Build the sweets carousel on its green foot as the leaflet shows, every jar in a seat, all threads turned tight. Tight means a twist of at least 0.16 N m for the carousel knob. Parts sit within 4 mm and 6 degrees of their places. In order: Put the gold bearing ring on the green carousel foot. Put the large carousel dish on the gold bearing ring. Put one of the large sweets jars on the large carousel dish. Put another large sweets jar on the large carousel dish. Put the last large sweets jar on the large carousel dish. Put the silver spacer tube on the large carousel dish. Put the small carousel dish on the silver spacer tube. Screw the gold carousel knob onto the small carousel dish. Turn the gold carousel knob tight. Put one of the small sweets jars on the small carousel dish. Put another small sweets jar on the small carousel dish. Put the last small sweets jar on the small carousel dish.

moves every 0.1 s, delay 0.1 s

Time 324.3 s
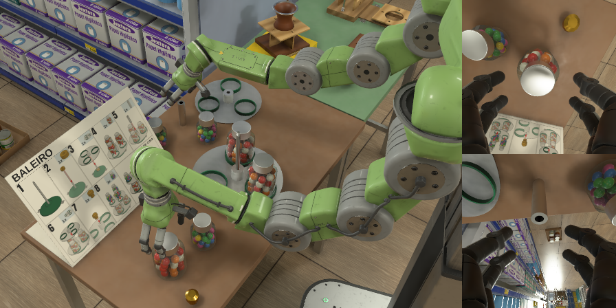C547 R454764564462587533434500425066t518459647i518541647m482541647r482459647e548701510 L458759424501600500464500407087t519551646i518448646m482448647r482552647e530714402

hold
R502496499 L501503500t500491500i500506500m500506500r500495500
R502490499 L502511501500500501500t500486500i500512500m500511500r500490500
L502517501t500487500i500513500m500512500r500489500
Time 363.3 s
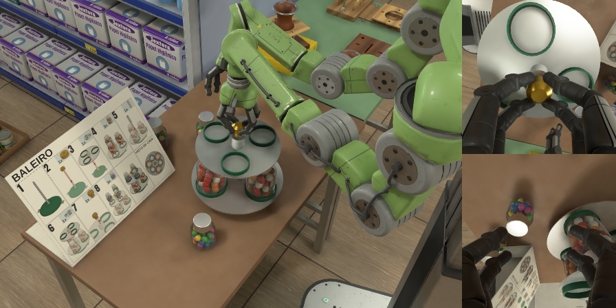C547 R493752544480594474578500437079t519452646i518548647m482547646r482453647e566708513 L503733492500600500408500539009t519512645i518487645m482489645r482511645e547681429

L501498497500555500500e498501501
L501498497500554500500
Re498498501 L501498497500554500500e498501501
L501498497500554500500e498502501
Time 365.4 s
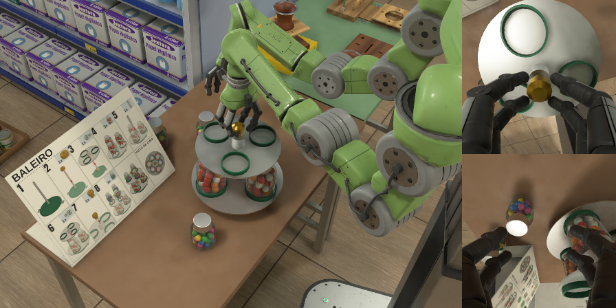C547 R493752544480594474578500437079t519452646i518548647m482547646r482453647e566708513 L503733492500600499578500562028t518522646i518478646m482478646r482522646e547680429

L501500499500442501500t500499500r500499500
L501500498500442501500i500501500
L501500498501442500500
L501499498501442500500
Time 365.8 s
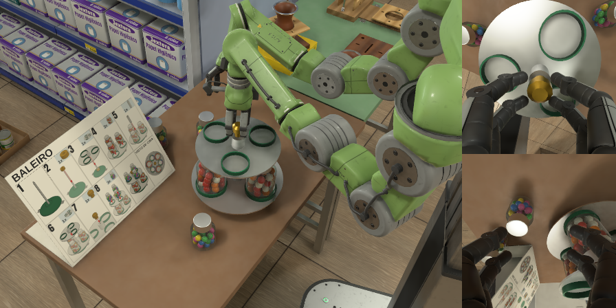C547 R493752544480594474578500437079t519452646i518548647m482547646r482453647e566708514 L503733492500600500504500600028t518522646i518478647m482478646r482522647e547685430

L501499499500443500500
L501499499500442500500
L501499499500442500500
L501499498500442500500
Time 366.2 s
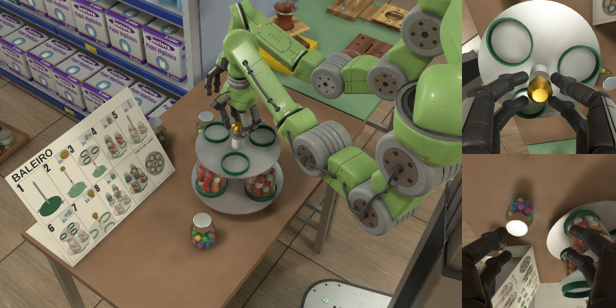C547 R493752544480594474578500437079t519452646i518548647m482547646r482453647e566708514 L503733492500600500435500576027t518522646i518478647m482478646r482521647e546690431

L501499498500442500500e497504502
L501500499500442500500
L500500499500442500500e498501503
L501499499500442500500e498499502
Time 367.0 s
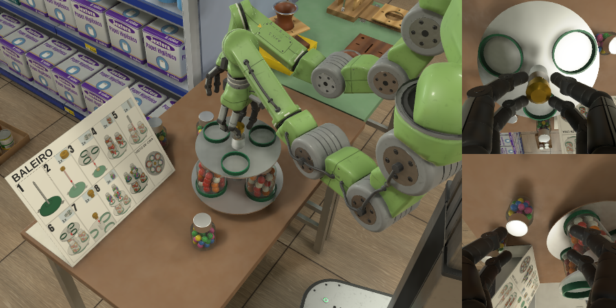C547 R493752544480594474578500437079t519452646i518548647m482547646r482453647e566707513 L503733492500600499444499417027t518522646i518479647m482478646r482521647e545693432

L501500499501442500500e499501501
L501499499500442500500e499500502
L501499498500442500500e499499502
L501499498500442500500e499500501
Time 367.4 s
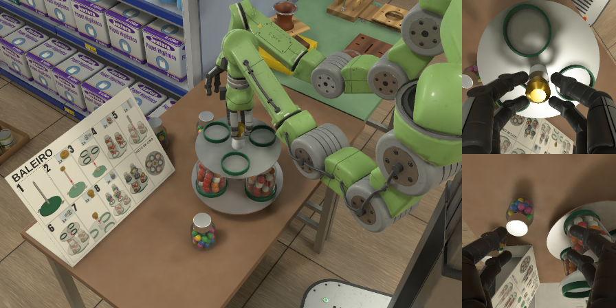C547 R493752544480594474578500437079t519452646i518548647m482547646r482453647e566707513 L503733492500600500526500403027t518522646i518479647m482478646r482521647e545693432

L501499498500442500500e499501501
L501499499500442501500
L501499499500445501500
L501500498500464500500
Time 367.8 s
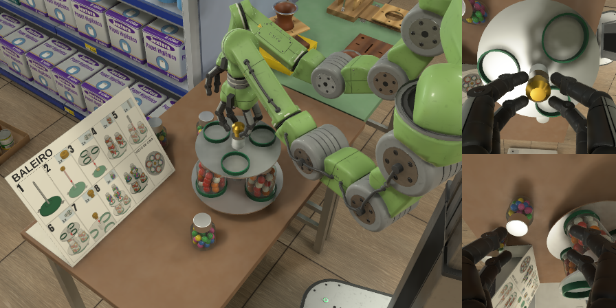C547 R493752544480594474578500437079t519452646i518548647m482547646r482453647e566707514 L503733492500600499590500456027t518522646i518479647m482478646r482521647e545694432

L500499498501485500500
hold
hold
L501499498500502500500t500498500i500502500m500502500r500498500
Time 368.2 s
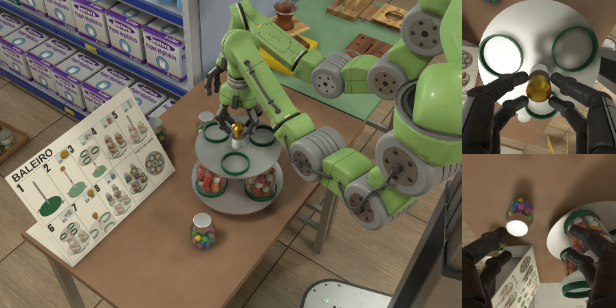C547 R493752544480594474578500437079t519452646i518548647m482547646r482453647e566707514 L502733492500600500597500478027t518522646i518479647m482478646r482521647e545696432

L501499499t500495500i500505500m500505500r500495500
L501500499500502500500i500505500r500495500
L501499499500505500500t500496500i500505500m500505500r500495500
L501499498500523500500t500496500i500505500m500505500r500495500
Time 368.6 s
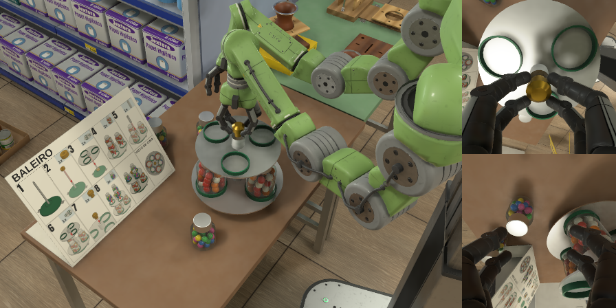C547 R493752544480594474578500437079t519452646i518548647m482547646r482453647e566707514 L503733492500600500597500475019t518517646i518483647m482482646r482517647e545696432

Re499500501 L501499498500543500500t500496500i500505500m500505500r500496500e501490498
L501500498500552500500t500497499i500507498m500505498r500494498
L501499498500554500500t500493497i500514494m500511495r500488495
L501499498500554500500t500489494i500521490m500517492r500482491
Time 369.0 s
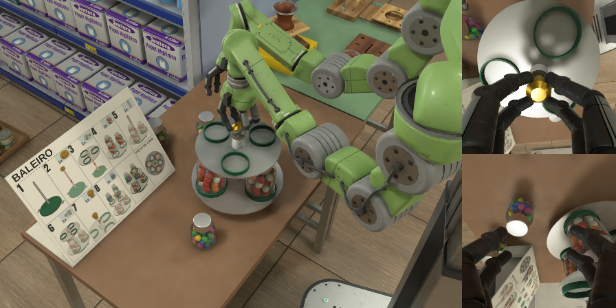C547 R493752544480594474578500437079t519452646i518548647m482547646r482453647e566707514 L503733492500600500564500423014t518514646i518484647m482486646r482513646e545693431

L501499498500553500500r500484492
L502498498500554500500i500519491r500486493
Re499500501 L502498498500554500500e501487499
L502498498500554500500t499491496
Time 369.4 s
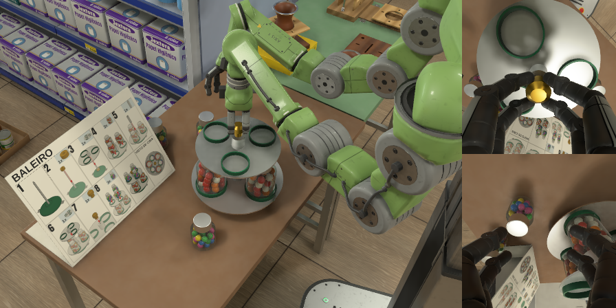C547 R493752544480594474578500437079t519452646i518548647m482547646r482453647e566708513 L502733492500600500490500401010t519512645i518486646m482488645r482511645e546689430

L502498498500554500500
L502498498500554500500
L502498497500554500500
L502498497500554500500
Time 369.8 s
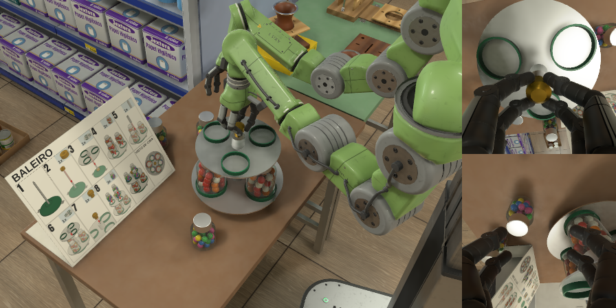C547 R493752544480594474578500437079t519452646i518548647m482547646r482453647e566708513 L502733492500600500421500438009t519512645i518487646m482488645r482511645e547685430

L502498497500553500500
L502498497500553500500
L501498497500554500500
L501498497500554500500e498497502
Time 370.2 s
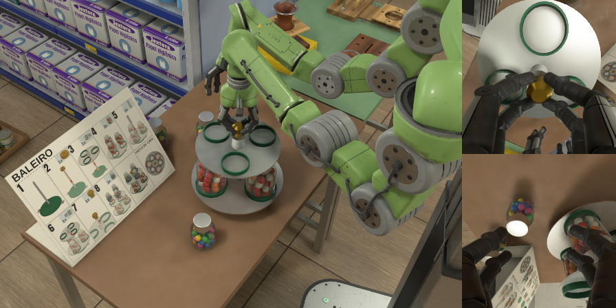C547 R493752544480594474578500437079t519452646i518548647m482547646r482453647e566708513 L503733492500600500400500503009t519513645i518487646m482489645r482512645e547681429

L501498497500554500500
L501498497500554500500i500516493m500513494e498499502
L501498497500554500500e498500502
L501498497500554500500e499500502
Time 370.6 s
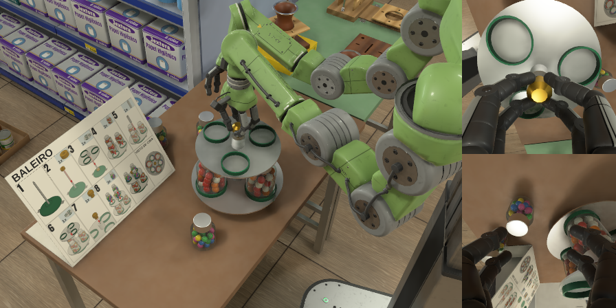C547 R493752544480594474578500437079t519452646i518548647m482547646r482453647e566708514 L503733492500600500440500580009t519513645i518488646m482489645r482512645e547680429

L501498497500554500500e499500502
L501498498500554500500
Re498498501 L501498498500554500500e499501502
L501498498500554500500e499502501
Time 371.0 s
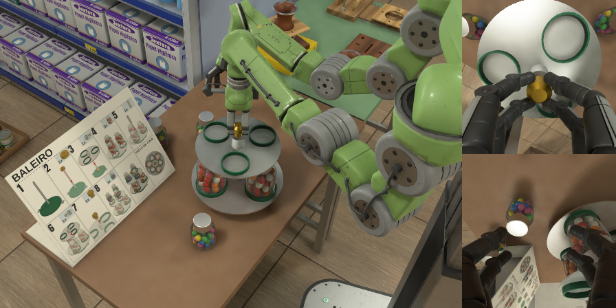C547 R493752544480594474578500437079t519452646i518548647m482547646r482453647e566709514 L503733492500600500516500599009t519513645i518487646m482489645r482512645e547680429

L501498498500554500500
Re499498501 L501498498500554500500e499499501
L501498498501550500500
L501498498501532500500
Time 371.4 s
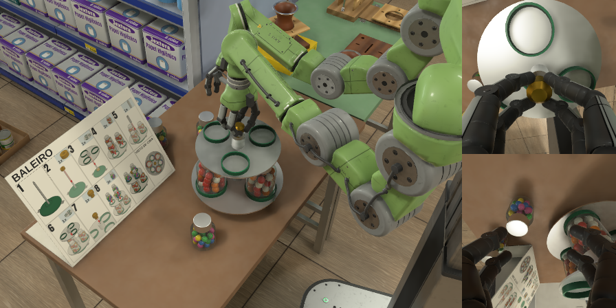C547 R493752544480594474578500437079t519452646i518548647m482547646r482453647e566708514 L503733492500600499581500558010t519513645i518487646m482489645r482512645e547680429

hold
Li501517492m501513494r501486494
hold
Lt499494498i501511496m501508497r501491497
Lt500498499i500504499m500503499r500497499
L501498498500499500500t500501500i500499500m500499500r500501500
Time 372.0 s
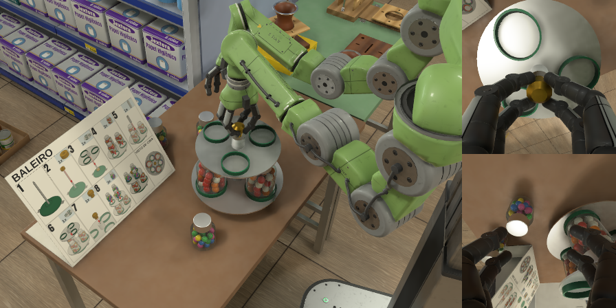C547 R493752544480594474578500437079t519452646i518548647m482547646r482453647e566708514 L503733492500600500591500542010t519513645i518487646m482489645r482512645e547680429

L501498498500498500500t500501500i500499500m500499500
L501499498500494500500t500502500i500498500m500498500r500502500
L501499498500475500500t500502500i500498500m500498500r500502500
L501499498500455500500t500504500i500496500m500496500r500504500
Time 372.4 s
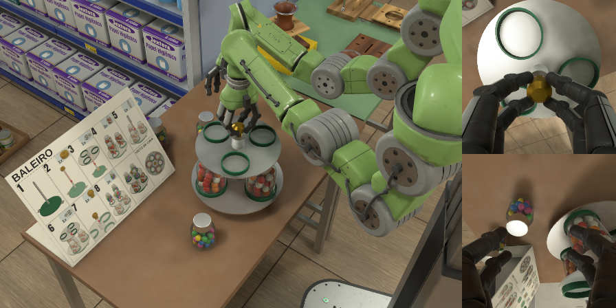C547 R493752544480594474578500437079t519452646i518548647m482547646r482453647e566708514 L503733492500600500587500549015t519516646i518484647m482486646r482514645e547680429

L501499498500444500500i500496499m500497499r500504499
L501500498500442500500i500497499r500504499
L501500499500442500500i500498500m500497500r500503500
L501499499500443500500t500501500i500498500m500497501r500503501
